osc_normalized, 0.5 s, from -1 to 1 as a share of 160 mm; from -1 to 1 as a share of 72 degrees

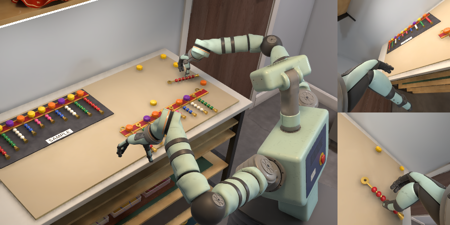R 689 -336 56, 0 0 -100, 87 -49 0, 33, tips 13 16 104, 17 62 105, 3 62 105. L 476 373 181, 0 0 -100, -96 -29 0, 81, tips 13 10 103, 18 -89 104, 3 -90 105. Base. Camera -113 1316 1227, 36 -70 -61, -85 -52 9

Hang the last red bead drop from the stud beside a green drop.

[-0.001, 0.006, -0.194, 0.000, 0.000, 0.000, 0.52, -0.001, 0.048, 0.001, 0.000, -0.052, 0.000, 0.000, -0.042, 0.000, 0.000, 0.002, 0.000, 0.000, 0.000, 0.000, -1.00, 0.000, 0.000, 0.000, 0.000, 0.000, 0.000, 0.000, 0.000, 0.000, 0.000, 0.000, 0.000]
